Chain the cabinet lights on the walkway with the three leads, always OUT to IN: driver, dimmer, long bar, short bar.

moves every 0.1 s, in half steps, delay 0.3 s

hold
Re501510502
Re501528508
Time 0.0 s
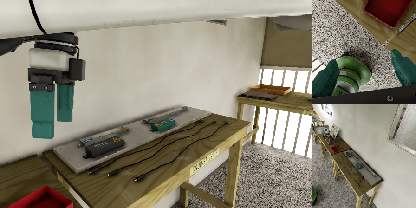C515 R454532333492599489486510599094e470491259

hold
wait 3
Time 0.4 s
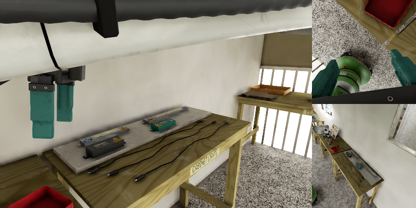C515 R454533333492599489486510599094e470494260

B501500500
B505499500
B511499500
B518498500
B524497500
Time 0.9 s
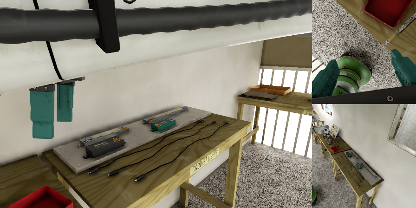C515 R454532333492599489486510599094e469494260

B528497500
B532497500
B535496500
B536496500
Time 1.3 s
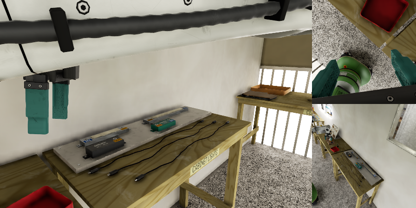C515 R447532339492599489486510599094e462494267

B536496500
B535496500
B532497500
B528497500
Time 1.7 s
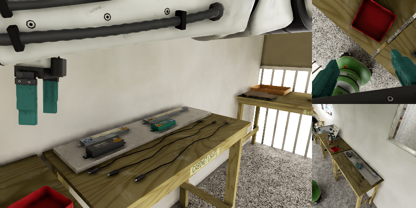C515 R436532350492599489486510599094e451494278

B523497500
B518498500
R502498499 B512499500
hold
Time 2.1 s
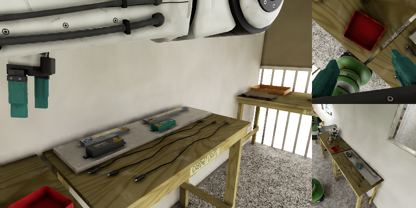C515 R426532359492599489486510599094e441494287

B501496500
B499490500
B498482500
B497474500
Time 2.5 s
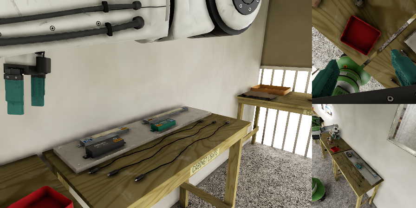C515 R423532362492599489486510599094e439494290

B496467500
B495461500
B495456500
B495450500
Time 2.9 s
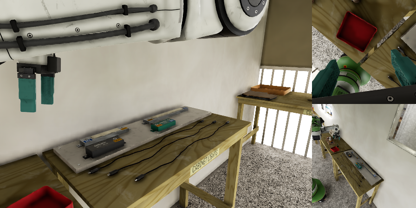C515 R430532369492599489486510599094e447494298

B494446500
B494443500
B493440500
B493438500
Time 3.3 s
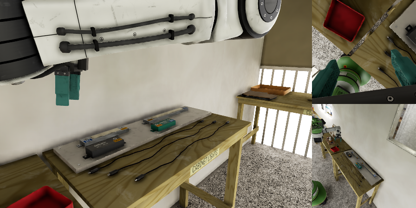C515 R444532384492599489486510599094e462494313

B493438500
B493439500
B494441500
B494444500
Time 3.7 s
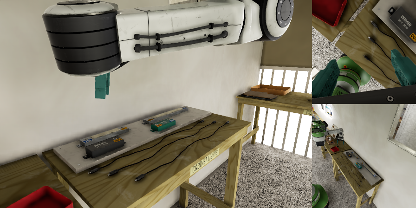C515 R463532403492599489486510599094e481494333

B494447500
B495452500
B495457500
B496463500
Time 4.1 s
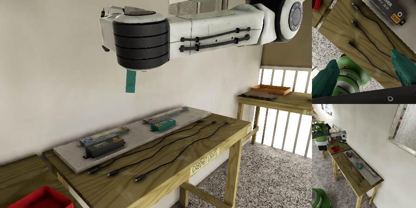C515 R481532422492599489486510599094e499494351

B497469500
B498477500
B498485500
B499492500
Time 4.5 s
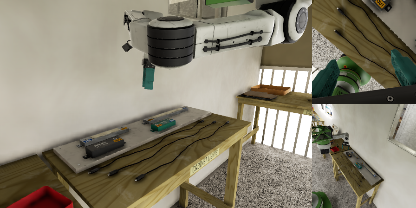C515 R494532435492599489486510599094e510494364

hold
hold
hold
hold
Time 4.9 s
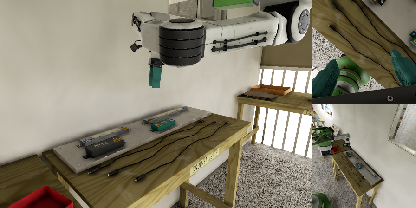C515 R498532440492599489486510599094e513494367

hold
R500500500500498500460
R499500498500492500460e500494496
R497502497501484497460e499484498
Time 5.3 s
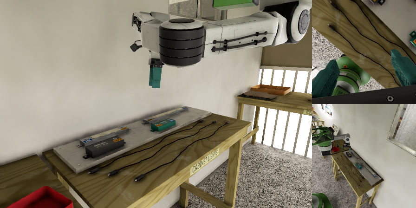C515 R497532440492599489486510599094e513494367

R494504496501470497500e499478496
R492508497503458497460
R492510495502450495460e501496497
R489512494502446495460e502496495
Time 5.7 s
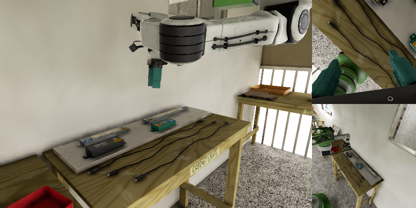C515 R496533439495599489470509595074e513491366

R486512492505446496464e506496487
R486514491505446496500e506502489
R483516489505448496500e509500484
R482518487506448498500e511504483
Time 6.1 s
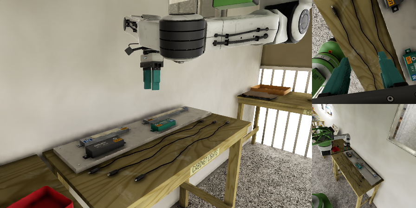C515 R494536438502600491440509579042e514491365

R480520486506446498500e512504480
R478522487506446498500e513512482
R478524487506448500500e514518482
R477524485506448500500
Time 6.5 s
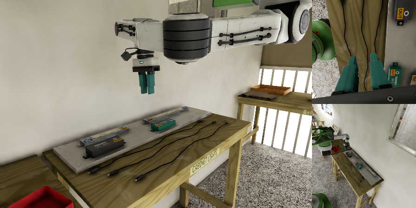C515 R490540435507600497411508546024e516492361

R476524483506448500500
R475524486507448502500
R475524486507446502500
R478524487507446502500
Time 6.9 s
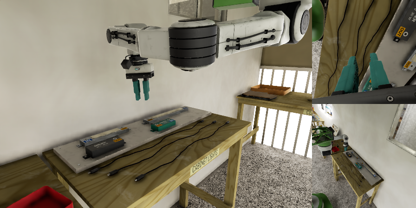C515 R485545432508600504401507514024e519497358

R477526485507448502500e520524484
R477524485506448504500e520522484
R477524485506448504500e518522487
R478524487506448504500
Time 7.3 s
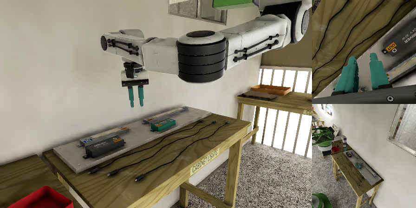C515 R480550429504599511404507475024e523503354

R477526485505448507500
R477526485505448507500
R477524485505448507500
R477524485505448507500
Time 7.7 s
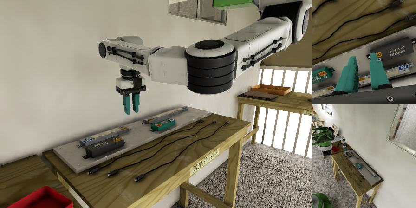C515 R475557425493599515423505436024e528508352

R478524487503448507500e512518498
R478526487503448507500e510516498
R479526484501448508500
R480526486501448508500
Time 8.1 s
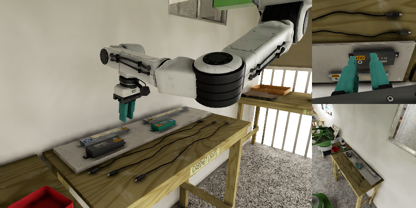C515 R470561423484598514449504414024e531514351

R480526486501448508500
R480526486499448509500
R482524487498448507500
R483522489498448507500e493514520
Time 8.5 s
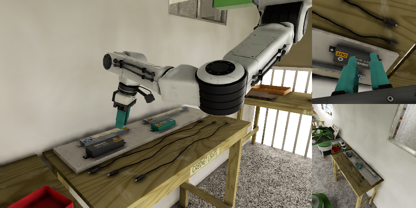C515 R466567420474596507485503401024e533518352

R486520491497448508500e491512521
R488518492495448508500e488512526
R491516493495448508500e487514528
R492514495495448508500e486514531
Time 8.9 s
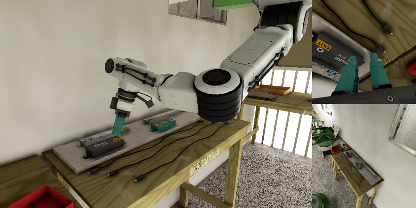C515 R462572417469595494523502403024e532522356

R493512494494450507500e483512534
R496510495495454504500e483510534
R497508497495466504500e487506527
R497504499497478503500
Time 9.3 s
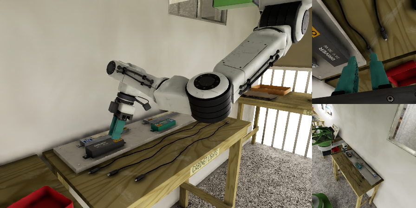C515 R460575416469593478558500419024e529525362

R500502500498488501500
hold
hold
hold
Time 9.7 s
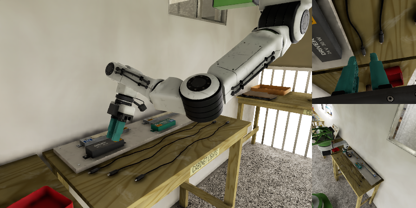C515 R460577415472591471572500431024e527526367

R493508492
R482520486501502502500
R469536475
R463548469500502500500
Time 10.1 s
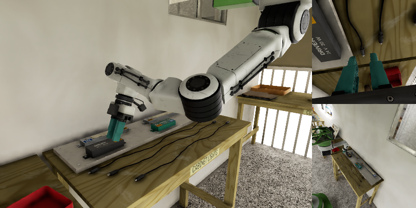C515 R458578414472591470572500431024e527526367

R457556465
R457558465e497506510
R465552471e497504510
R474542478501502502500e499506509
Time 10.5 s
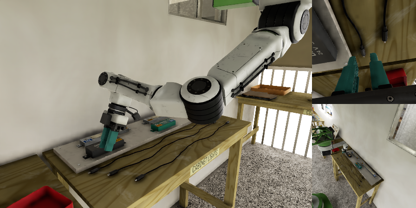C515 R451587409472591471572500430024e528528368

R486532486
R493522492
R497510497
hold
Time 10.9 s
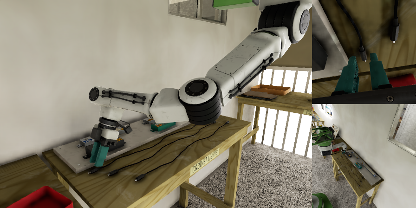C515 R445597404471591471571500430024e527529370

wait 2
R500502500
R500506500
R500506500
R500506500
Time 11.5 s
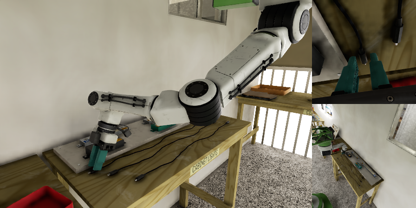C515 R445598403471591471571500430024e527530370

R502506499
R502506499
R500506500
R500506500
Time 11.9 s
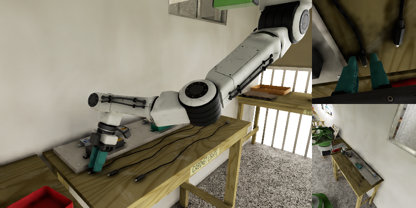C515 R445600403471591471571500430024e528531371

R500506500
R500506500
R500500500
hold
